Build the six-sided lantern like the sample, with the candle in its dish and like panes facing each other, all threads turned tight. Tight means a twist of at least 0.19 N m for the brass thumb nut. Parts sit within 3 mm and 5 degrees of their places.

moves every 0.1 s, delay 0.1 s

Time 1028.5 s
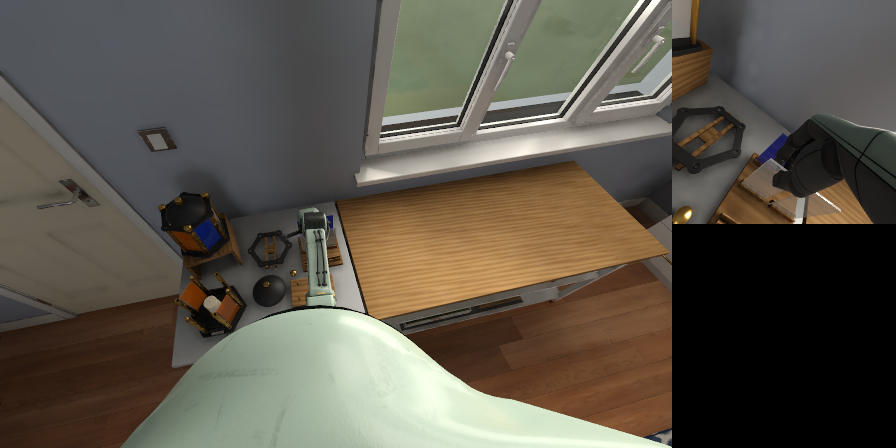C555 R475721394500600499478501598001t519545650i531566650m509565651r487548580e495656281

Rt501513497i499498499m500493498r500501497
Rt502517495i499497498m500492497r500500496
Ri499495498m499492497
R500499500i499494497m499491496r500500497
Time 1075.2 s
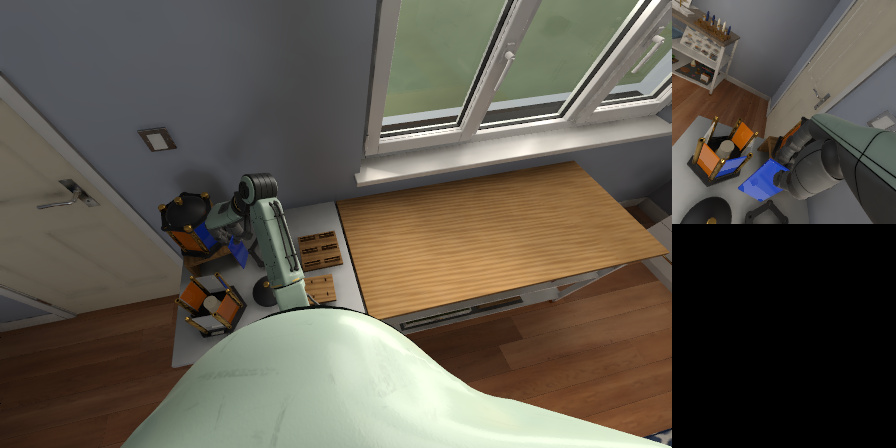C555 R422673356498600501401497510000t519547649i531564650m508566649r486551568e484653285

R459500466499481501500
R459500466499482501500
R459499467499482501500
R460499467499481501500
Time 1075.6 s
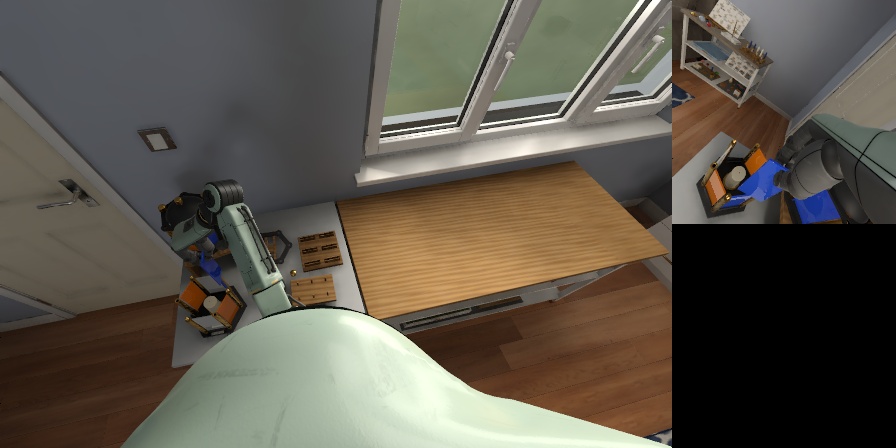C555 R402673339497600499403497478000t519547649i531564650m508566649r486551568e474651285

R460500467500481501500
R459500466500482501500
R460500467499482501500
R465503470499482501500
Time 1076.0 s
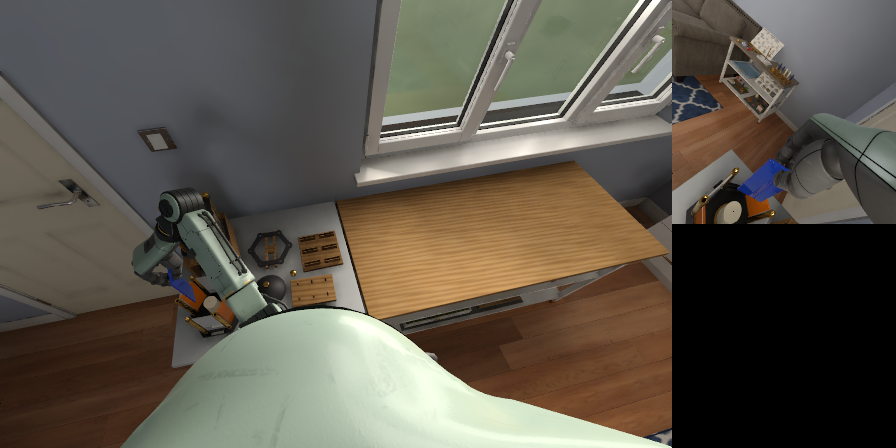C555 R384673325497600498413496451000t519547649i531564650m508566649r486551568e463647285

R470507475499484501500
R479516482500490501500
R487526489500496501500
R494538495
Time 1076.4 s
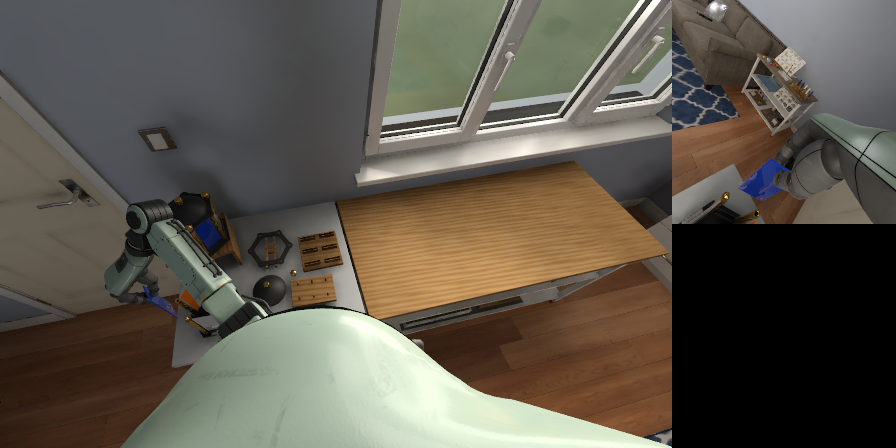C555 R374678317497600497422496438000t519547649i531564650m508566649r486551568e457644284

R499547499500500501500
R501550500
R501548501
R501538501
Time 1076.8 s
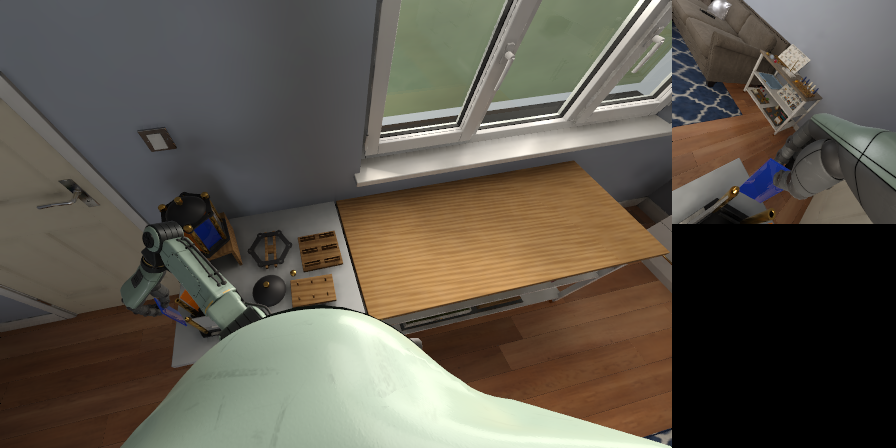C555 R373699316497600497423495437000t519547649i531564650m508566649r486551568e458646282

R501527500
R501517500
R501511501
R500509501
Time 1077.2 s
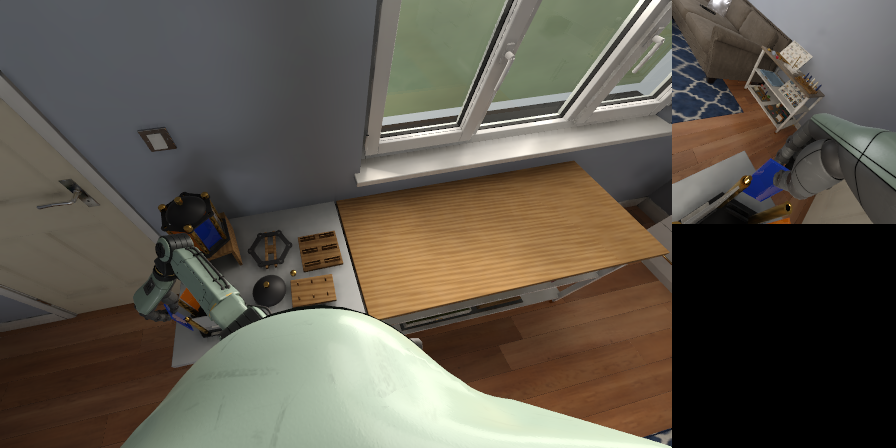C555 R373711316496600497422495437000t519547649i531564650m508566649r486551568e458646282

R500508500
R500506500
R500504500
R500502500
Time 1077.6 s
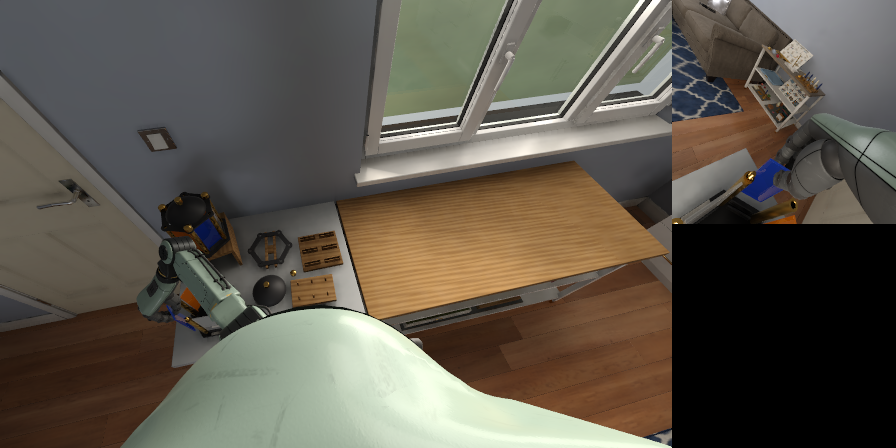C555 R373714316496600497422495437000t519547649i531564650m508566649r486551568e458645283

hold
R500500500
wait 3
R501500500
R502500501
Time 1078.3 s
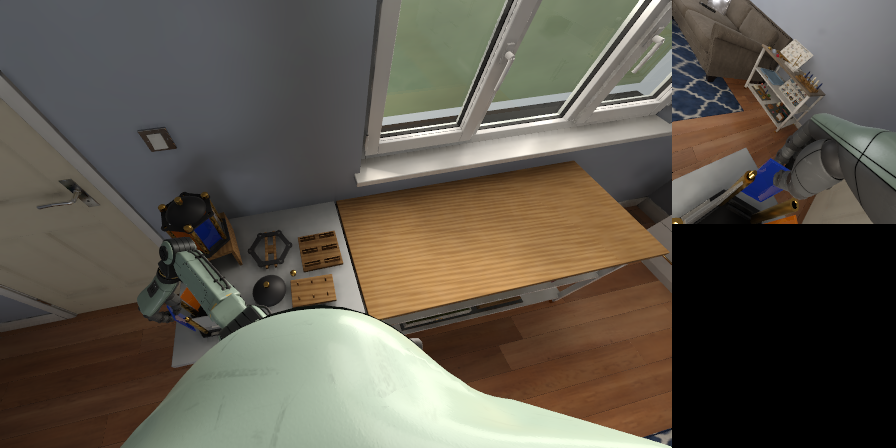C555 R373714316496600497422495437000t519547649i531564650m508566649r486551568e458645283

R504500503
R504499504499501500500
R504499504t501513496i498491497m500495498
R504500504
